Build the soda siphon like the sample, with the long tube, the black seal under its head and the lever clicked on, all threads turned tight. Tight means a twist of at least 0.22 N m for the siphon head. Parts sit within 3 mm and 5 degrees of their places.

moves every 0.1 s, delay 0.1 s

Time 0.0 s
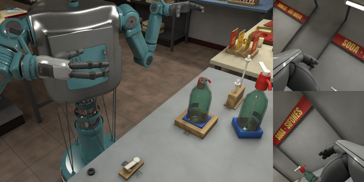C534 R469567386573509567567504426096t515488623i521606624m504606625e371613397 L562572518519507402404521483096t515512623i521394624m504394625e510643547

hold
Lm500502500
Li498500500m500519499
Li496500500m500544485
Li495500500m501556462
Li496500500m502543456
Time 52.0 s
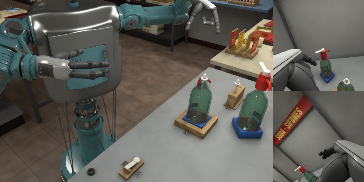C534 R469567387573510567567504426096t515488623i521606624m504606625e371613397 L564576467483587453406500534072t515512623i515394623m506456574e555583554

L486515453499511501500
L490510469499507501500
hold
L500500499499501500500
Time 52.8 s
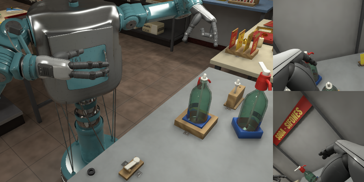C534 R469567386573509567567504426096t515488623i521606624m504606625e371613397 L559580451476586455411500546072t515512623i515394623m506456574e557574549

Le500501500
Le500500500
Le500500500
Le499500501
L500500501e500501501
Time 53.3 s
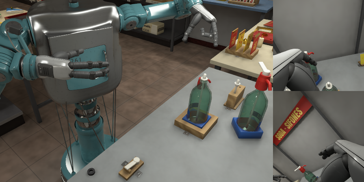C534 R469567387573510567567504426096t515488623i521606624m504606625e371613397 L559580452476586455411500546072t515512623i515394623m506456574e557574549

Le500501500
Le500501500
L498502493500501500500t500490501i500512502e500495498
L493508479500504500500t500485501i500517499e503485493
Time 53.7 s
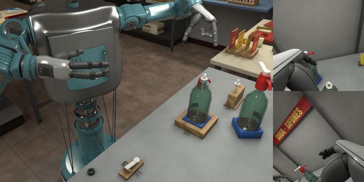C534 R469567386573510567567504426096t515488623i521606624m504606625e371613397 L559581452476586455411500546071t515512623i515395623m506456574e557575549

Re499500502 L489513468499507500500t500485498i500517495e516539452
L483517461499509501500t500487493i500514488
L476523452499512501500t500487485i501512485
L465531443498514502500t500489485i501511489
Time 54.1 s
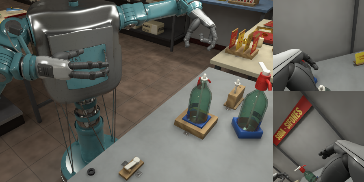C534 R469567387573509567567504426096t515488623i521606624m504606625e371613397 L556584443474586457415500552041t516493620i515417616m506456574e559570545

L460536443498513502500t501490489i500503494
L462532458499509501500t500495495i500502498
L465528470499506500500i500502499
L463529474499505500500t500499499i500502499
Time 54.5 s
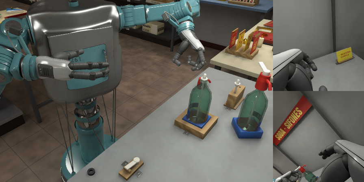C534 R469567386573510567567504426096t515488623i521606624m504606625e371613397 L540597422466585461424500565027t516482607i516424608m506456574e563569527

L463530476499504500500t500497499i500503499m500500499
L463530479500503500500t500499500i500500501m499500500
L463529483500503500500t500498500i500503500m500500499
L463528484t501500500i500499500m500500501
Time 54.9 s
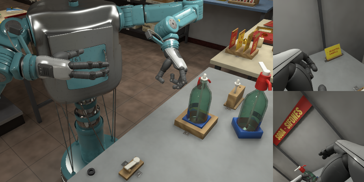C534 R469567387573510567567504426096t515488623i521606624m504606625e371613397 L524609413464585462428500569024t516480606i516426607m506456574e563567513

L464527484500502500500
L464528484500502500500t500501500i500499500
L464528485499502500500
L464528485499502500500
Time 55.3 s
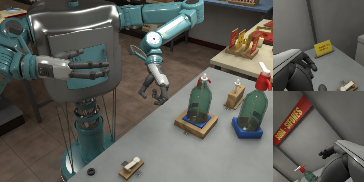C534 R469567387573510567567504426096t515488623i521606624m504606625e371613397 L508621407462585463430500572024t517480606i517426607m506456575e559565496

L464527484500502501500
L464527484500502501500e477497459
L464528484500502500500
Re499499500 L464528484500502500500
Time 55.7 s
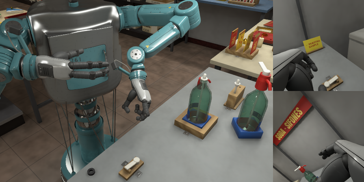C534 R469567387573510567567504426096t515488623i521606624m504606625e371613397 L493633401460584464433499574024t516480606i517426607m506456575e550564477

Re498496504 L462529482500500498500
Re499494508 L449534477
Re500497509 L433550471500499496500
Re500497509 L419563462500500496500
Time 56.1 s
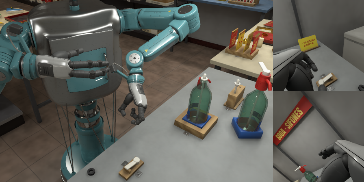C534 R469567387573510567567504426096t515488623i521606624m504606625e371614395 L491634400456583465436498577024t516480606i517426607m506456575e550567475

Re501497508 L404574456500501496500
Re501497508 L388585450500502496500
Re501497508 L374595444500503496500
Re501497508 L365602440
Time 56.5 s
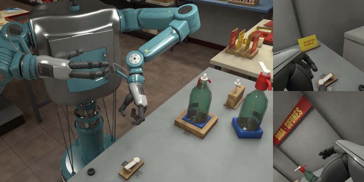C534 R469567387573509567567504426096t515488623i521606624m504606625e370614395 L491635400456583466436498577024t516480606i517426607m506456575e550567475

Re500496508 L360607437500504496500
Re500496508 L357608437
Re501497508
Re501497508
Re501497508 L357609436
Re500496508
Re501496508
Re501497508
Re501497508
L500500500500500500500
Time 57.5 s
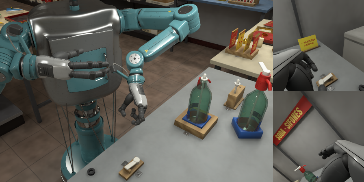C534 R469567387573510567567504426096t515488623i521606624m504606625e370614395 L491635400456583466436498577024t516480606i517426607m506456575e550567475

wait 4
R500499500 L500499500
R499493501e497491500 L500492501e499493502
R499485501e495481502 L499481502499500499500e498483504
R499476502e495473503 L498470503498500499500e496474506
R500472502e497470502 L498464503497500499500e496469508
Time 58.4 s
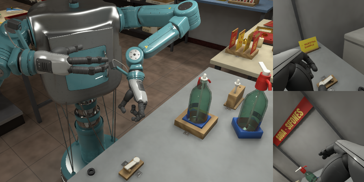C534 R469563387573509567567504426096t515488623i521606624m504606625e370610395 L491629400457583465436499577024t516480606i517426607m506456575e550564476

R500475500e498472502 L499466502498500499500e496470507
R500479499e498475503 L499470502499500499500e497473506
R500480499e498477504 L498473502499500499500e497476505
R500480500e498476504 L498473503498500499500e497475505
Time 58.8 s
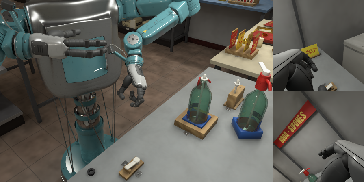C534 R469552387573510567567504426096t515488623i521606624m504606625e369598396 L490615401458583462436502576024t516480606i517426607m506456575e548551479

R501482499e498477504 L499475502e497476505
R501488499e497481505 L499482501e497481503
R501496498e498490504 Le499491501
L500499500
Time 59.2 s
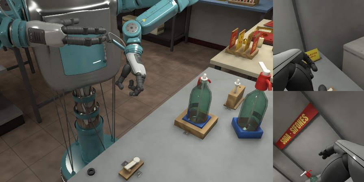C534 R469545387573509567567504426096t515488623i521606624m504606625e368589398 L490606402459582461436504576024t516480606i517426607m506456575e547542481

hold
hold
hold
hold
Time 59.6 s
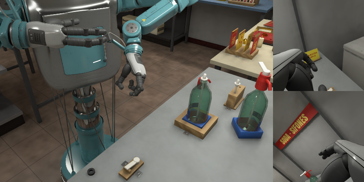C534 R469546386573509567567504426096t515488623i521606624m504606625e368588398 L490606402459582461436504576024t516480606i517426607m506456575e547541481

L502499500499500499500
L510497500499499498500
L523492501500497495500
L538486502500494492500
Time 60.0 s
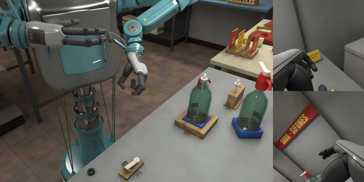C534 R469546386573509567567504426096t515488623i521606624m504606625e368588398 L493605402461583460435506576024t516480606i517426607m506456575e548541482

L552480505501492489500
L563475511501490488500
L572470518502488487500e512484543
L577466526503486487500e512487550
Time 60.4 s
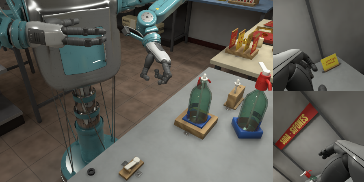C534 R469546386573509567567504426096t515488623i521606624m504606625e368588398 L516597405479588457428516567024t516480606i517426607m506456575e551534493

L578464535504485489500
L574464544505485492500
L567468552506486495500
L558474556506488498500
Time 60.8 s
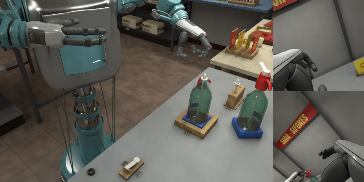C534 R469546386573509567567504426096t515488623i521606624m504606625e368588398 L549582420500592460418523552024t516480606i517426607m506456575e556530516

L546481557506492502500e500520559
L532489554505495506500e497525552
L518496547504499509500e497534544
L507502538503504510500e497541534
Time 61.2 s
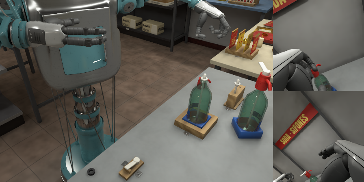C534 R469546387573509567567504426096t515488623i521606624m504606625e368588398 L566575443499594466412515545024t516480606i517426607m506456575e557538541

L499505530501508510500e497545524
L492507521500511509500e497543517
L488507514499513508500e496542507
L486506508499514506500e498538500
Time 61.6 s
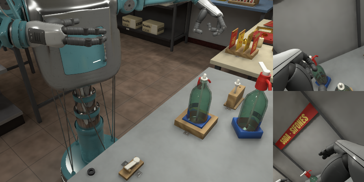C534 R469546387573509567567504426096t515488623i521606624m504606625e368588398 L565578455482593469418503556024t516480606i517426607m506456575e556557552

R500500500 L486504503498513505500e498533496
L488504502498512503500e498525494
L491504501499509502500e498519496
L494502500499506501500e499512496
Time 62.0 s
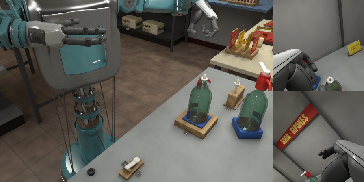C534 R469546387573510567567504426096t515488623i521606624m504606625e368588398 L559579456471591471429500571024t516480606i517426607m506456575e555571552

L497500499e500505497
L499501500500501500500
L500500500
hold
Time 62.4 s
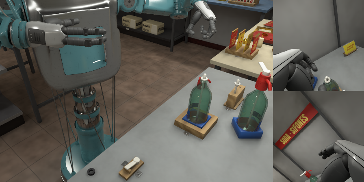C534 R469546386573509567567504426096t515488623i521606624m504606625e368588398 L558580456469591471432500573024t516480606i517426607m506456575e554575550

hold
B500502504
B500509516
B500519533
B500528548
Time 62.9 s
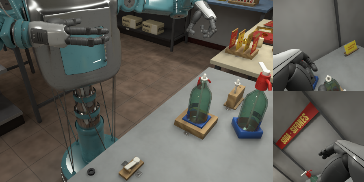C534 R472546387572509569569504427096t515488623i521606624m504606625e371588398 L559579459470591471431500572024t516480606i517426607m506456575e555575554

B499535559
B498538565
B498538566
B499536562
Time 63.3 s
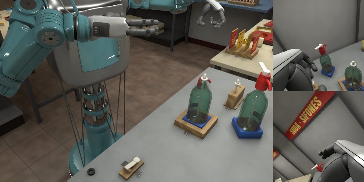C534 R504546405559509580580504440096t515488623i521606624m504606625e402588397 L578580490475591466419500559024t516480606i517426607m506456575e557575582

B499530553
B500522540
B500513523
hold
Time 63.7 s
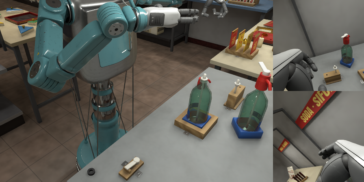C534 R532546426545510589589504454096t515488623i521606624m504606625e432588401 L591580522481590462411500545024t516480606i517426607m506456575e554575609

hold
hold
hold
hold
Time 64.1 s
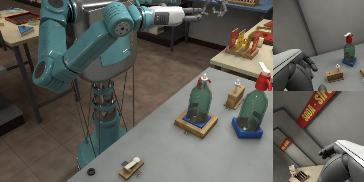C534 R533546427545509589589504455096t515488623i521606624m504606625e434588402 L591579524482591462410500544024t516480606i517426607m506456575e554575611

hold
hold
hold
Ri499500500m500496500
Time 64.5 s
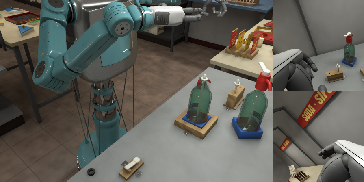C534 R533546427544509589589504455096t515488623i521606624m504606625e434588402 L591580524482591462410500544024t516480606i517426607m506456575e554575611

Ri497500500m500476497
Ri496500500m501449480
Ri495500500m502444456
Rm502464456
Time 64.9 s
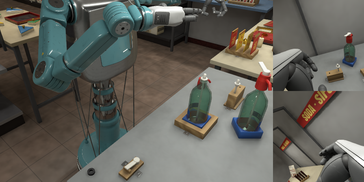C534 R533546428544510589589504455084t515488623i518605624m505569616e434588402 L591580524482591462410500544024t516480606i517426607m506456575e554575611

Rm501486471
hold
Rm500498494
hold
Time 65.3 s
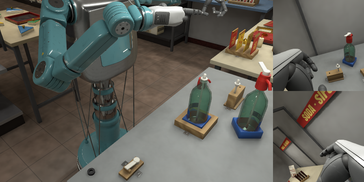C534 R533546428544510589589504455072t515488623i515605624m506544578e434588402 L591580524482591462410500544024t516480606i517426607m506456575e554575611

Rm500500497
hold
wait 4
R499499500502500500500
R498496501506499500500
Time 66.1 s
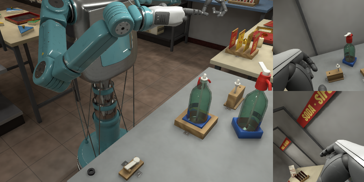C534 R533546428544509589589504455072t515488623i515605624m506544574e434588402 L591580524482591462410500544024t516480606i517426607m506456575e554575611

R496493503512498499500
R494489503518497499500e497508503
R492486501524496499500e495510504
R489482498530495499500e494513505
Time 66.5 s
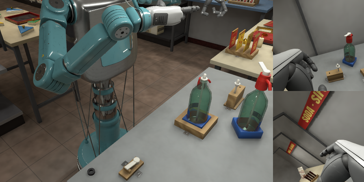C534 R531541429542491590591512460072t515488623i515605624m506544574e433591403 L591580524482591462410500544024t516480606i517426607m506456575e554575611

R486480494536494499500e493517508
R484479488542492499500e491519509
R482479480548491500500e490520511
R480483470552489501500e488522513
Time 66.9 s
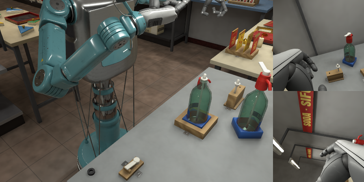C534 R524531424533443575594527480072t515488623i515605624m506544574e430597406 L591580524482591462410500544024t516480606i517426607m506456575e554575611

R479488460557487501500e486523515
R478498450561485502500e484524516
R478511441566484502500e481524518
R479529432572482502500
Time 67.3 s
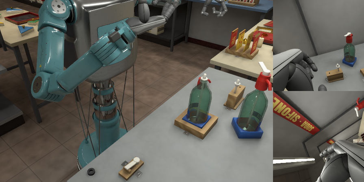C534 R515526404525404512593527524072t515488623i515605624m506544574e424606411 L591580524481591462410500544024t516480606i517426607m506456575e554575611

R479550427577481502500
R477569430579482500500
R475583439578485498500
R472591452576488495500
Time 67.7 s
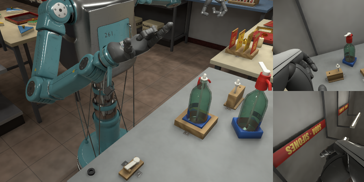C534 R505551372534442426582479554072t515488623i515605624m506544574e413615421 L591580524482591462410500544024t516480606i517426607m506456575e554575611

R468594465574491492500e467511526
R464592477571496490500e466506524
R461587487566501489500e467502522
R458579494560506489500e469500521
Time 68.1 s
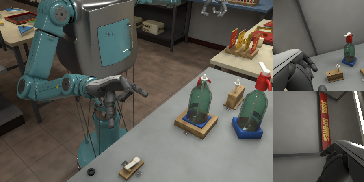C534 R489597358542537417569427502072t515488623i515605624m506544574e395620434 L591580524482591462410500544024t516480606i517426607m506456575e554575611

R455571498555511489500e471497519
R454562501550514489500e472495517
R454554504545516490500e474493515
R455547507541518490500e476492514
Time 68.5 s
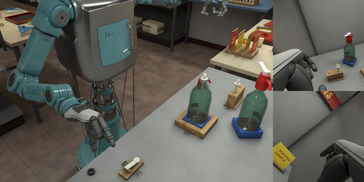C534 R472623359541576450553435446072t515488623i515605624m506544574e386618440 L591580524481591462410500544024t516480606i517426607m506456575e554575611

R457541509537520491500e478492513
R460535509532520492500e481491511
R464528509528519493500e483491510
R467523509524518495500e485491508
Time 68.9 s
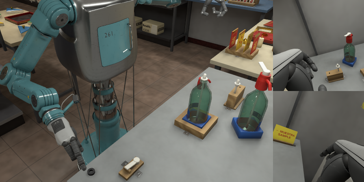C534 R453642365544588484522472407072t515488623i515605624m506544574e375614447 L591579524482591462410500544024t516480606i517426607m506456575e554575611

R471519508520516496500e487492507
R476515507516514497500e490493506
R481511506512512497500e492494504
R486508505509508498500
